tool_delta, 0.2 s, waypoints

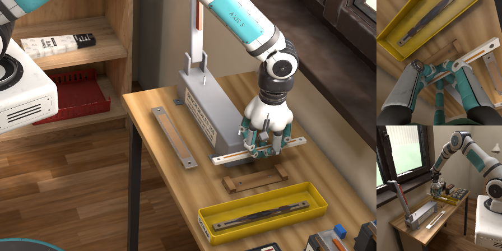R 241 946 1083, 0 100 0, -39 0 92, 22, tips 0 -14 143, 14 -10 144, 12 18 146, -11 18 146, -15 -10 144. Base. Camera 1051, 5 63 77, 100 -7 0

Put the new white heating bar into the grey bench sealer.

R502519459500500513485t500501500i495507497m495490495r505490495l505507497 B500500500
